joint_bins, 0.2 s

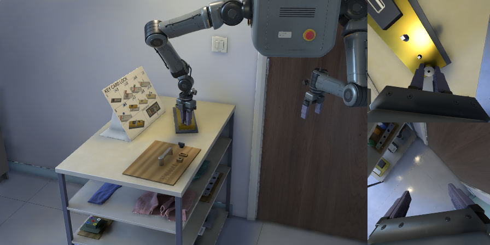R joints -34 6 -20 123 34 -82 127, 235 -176 107, 9 7 -99, 63 -78 1, 94. L joints -4 77 -51 104 -38 -24 -118, 214 451 54, 0 0 -100, -58 -81 0, 25. Torso joints 608. Base. Camera -1853 307 1040, 90 7 -43, 7 -100 -1

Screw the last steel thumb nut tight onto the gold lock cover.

128 128 128 128 128 128 128 255 131 128 124 128 128 128 87 108 128 128 128 128
